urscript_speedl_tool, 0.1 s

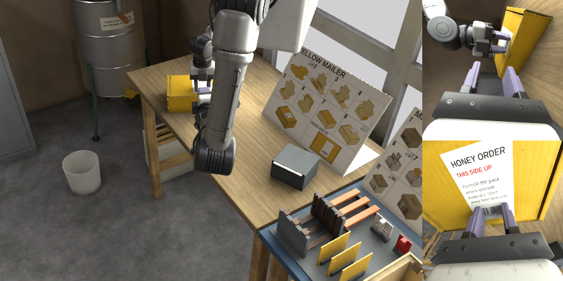R -27 968 1450, 0 100 0, 100 0 6, 35. L -17 907 1295, -9 14 99, 1 99 -14, 45. Base. Camera 1059, 0 65 76, 100 -1 0

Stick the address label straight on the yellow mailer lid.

speedl(in_tool([0.028, 0.003, -0.126, 0.00, 0.00, 0.00]), a=5) # right
rq_move(160) # right
speedl(in_tool([0.000, 0.000, 0.000, 0.00, 0.00, 0.00]), a=5) # left
rq_move(132) # left
set_base([0.000, 0.000, 0.00])
